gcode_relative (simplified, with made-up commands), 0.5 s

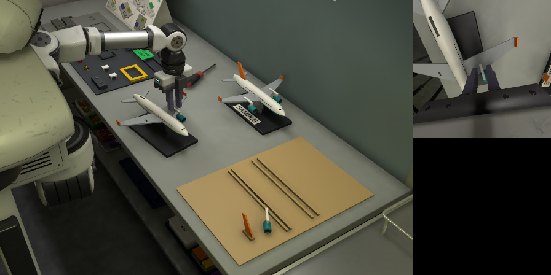R 669 336 90, -1 -1 -100, 99 15 -1, 20. Base. Camera 110 -750 907, 42 67 -61, 85 -52 0

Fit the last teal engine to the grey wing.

G91 G1 X0.4 Y-59.2 Z26.2 A0.0 B0.0 C-5.2 S19.7
